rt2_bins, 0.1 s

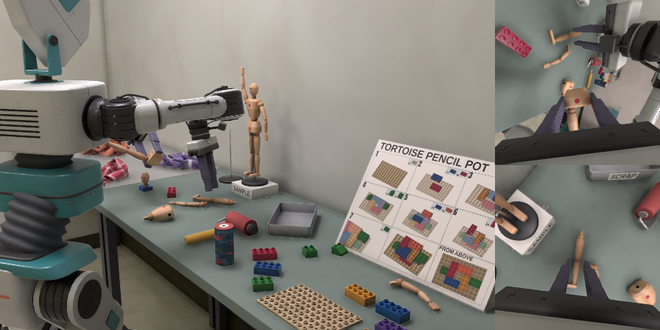R 503 -289 60, -3 -20 -98, -99 12 0, 30. L 426 -114 168, -56 -61 -56, -6 -65 76, 59. Base. Camera -1119 -974 576, 92 31 -24, 32 -95 -1

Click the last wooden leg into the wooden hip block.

0 128 127 123 128 128 128 196 128 128 128 128 128 128 157 128 128 128
